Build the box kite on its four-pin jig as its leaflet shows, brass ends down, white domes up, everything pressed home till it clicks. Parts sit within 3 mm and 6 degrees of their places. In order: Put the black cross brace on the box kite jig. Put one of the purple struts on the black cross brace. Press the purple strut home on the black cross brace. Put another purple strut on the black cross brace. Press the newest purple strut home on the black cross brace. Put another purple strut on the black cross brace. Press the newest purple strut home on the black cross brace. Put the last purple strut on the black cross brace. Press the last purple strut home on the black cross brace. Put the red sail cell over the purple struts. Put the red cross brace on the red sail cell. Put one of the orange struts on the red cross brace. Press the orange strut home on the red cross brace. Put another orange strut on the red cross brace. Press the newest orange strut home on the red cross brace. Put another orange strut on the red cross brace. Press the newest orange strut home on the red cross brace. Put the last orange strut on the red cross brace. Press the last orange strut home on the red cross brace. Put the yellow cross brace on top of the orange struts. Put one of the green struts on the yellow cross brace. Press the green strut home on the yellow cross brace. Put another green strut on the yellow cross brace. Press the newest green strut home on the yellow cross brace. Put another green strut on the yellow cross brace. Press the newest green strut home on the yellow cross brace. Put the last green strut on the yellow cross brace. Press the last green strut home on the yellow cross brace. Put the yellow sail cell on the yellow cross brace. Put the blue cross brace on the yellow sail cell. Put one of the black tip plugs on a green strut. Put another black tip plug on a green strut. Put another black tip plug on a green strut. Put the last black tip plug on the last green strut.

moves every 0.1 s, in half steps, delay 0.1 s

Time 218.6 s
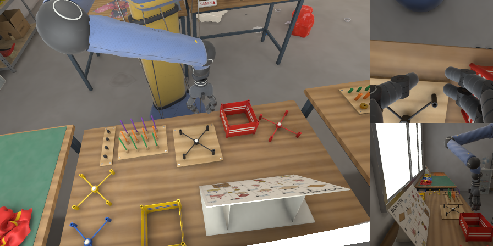C553 R508697420503600499599497516041t500467676i515531678m485531678e424557372

R432464479504502498500m500488500
R416454474t500510500i500490500m500494500e388458496
R408448471504500498500t500504501m500495500e379450501
R409448473504500498500t500500501i500499500m500498500e377454510
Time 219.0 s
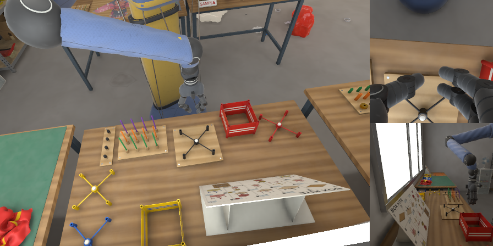C553 R493689415504600501599496515018t500479676i515519678m485520678e402549371

R407448472t500504499i500497499m500494499e374458517
R406450474503502500500t500502500i500499500m500499500e370460525
R407452472506502499500e369464533
R404456472e371466540
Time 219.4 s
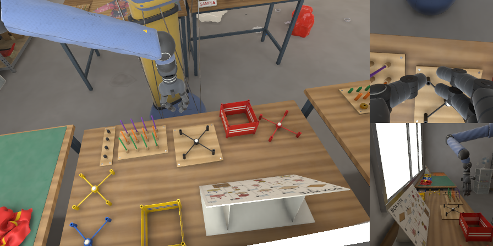C553 R473679408506600503599494514013t500482676i515517678m485516678e374540376

R403464471504500498500e373470550
R407474472504500498500e384476553
R431492478
R459506488502502501500
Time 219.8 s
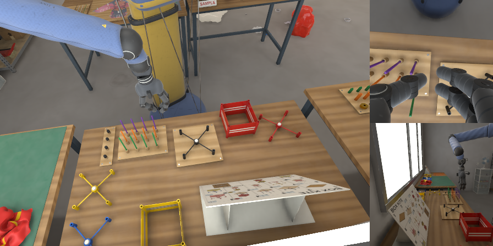C553 R452672402508600506599492514013t500481677i515517678m485517678e350535386

R482508493
hold
hold
hold
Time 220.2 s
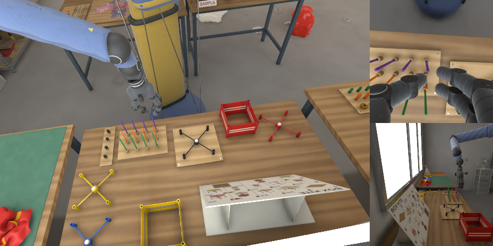C553 R449674400507600507599492513013t500481677i515517678m485517678e348536387

R496514502
R494532498500498500500
R497538498
R500536497
